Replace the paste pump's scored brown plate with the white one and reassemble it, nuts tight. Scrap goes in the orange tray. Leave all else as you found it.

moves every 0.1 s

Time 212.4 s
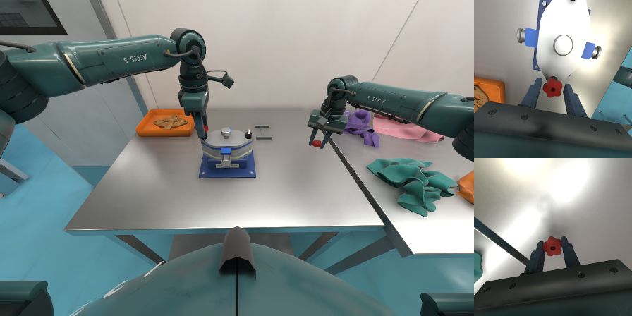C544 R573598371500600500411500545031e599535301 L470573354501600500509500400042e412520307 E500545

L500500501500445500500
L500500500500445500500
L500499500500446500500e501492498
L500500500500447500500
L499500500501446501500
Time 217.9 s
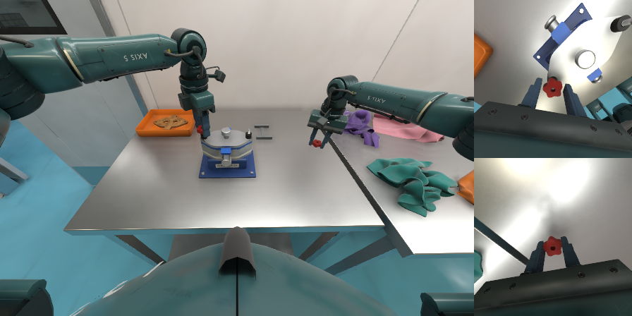C544 R573598371500600500411500545031e599535301 L470573355500600500563500422042e412518306 E500545

L499500500501446500500
L499500500501446500500
L500500500500446500500
L500500500500446500500
L500500500500446500500e503491498
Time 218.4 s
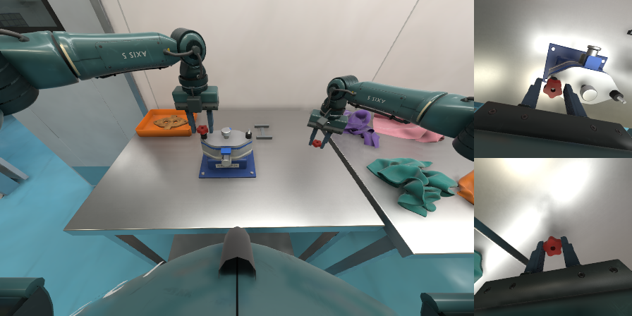C544 R573598371500600500411500545031e599535301 L470573355500600500599500511042e413516306 E500545

L500500499500446500500
L501499500500450500460
L500501500500468500460
L500501500500492500460
L500501500500521500467
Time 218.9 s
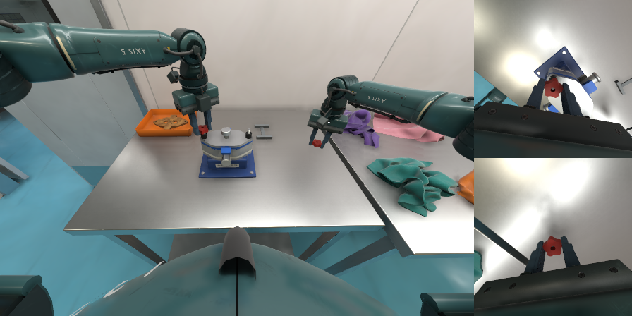C544 R573597371500600500411500545031e599535301 L470573354500600500580500560031e413513305 E500545

L500501500500543500500
L500501500500552500500
L500501500500554500500
L500501500500555500500
L500501500500555500500
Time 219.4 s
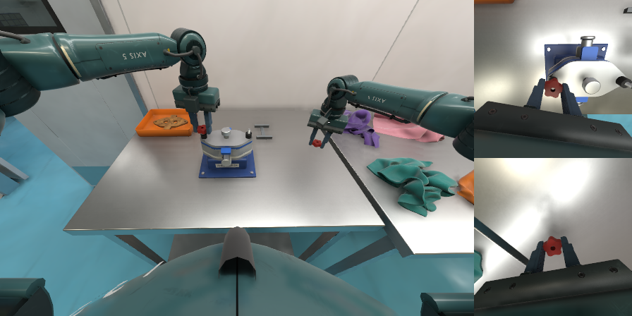C544 R573597371500600500411500545031e599535301 L470573355500600500595500468031e412517306 E500545

L500501500500554500500e499503501
L500501500500554500500
L500501500500554500500
L500501500500554500500
L500501500500554500500
